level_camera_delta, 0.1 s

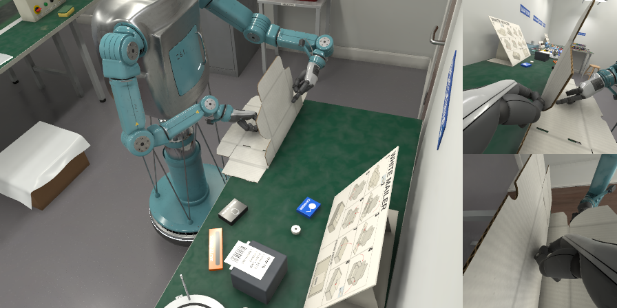R -10 1071 1190, 48 71 -52, 80 -11 59, 0, tips 34 79 93, 21 105 124, 5 40 64. L 131 1001 1348, -76 64 -12, -15 0 99, 0, tips 33 -79 93, 23 -103 125, 5 -40 64. Base. Camera 1880, -7 69 72, 99 10 0

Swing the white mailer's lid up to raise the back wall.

R496508498498500504500t500500500i507492503m500500500 L502500500500500500500t500500500i500501501m500500500 B500500500
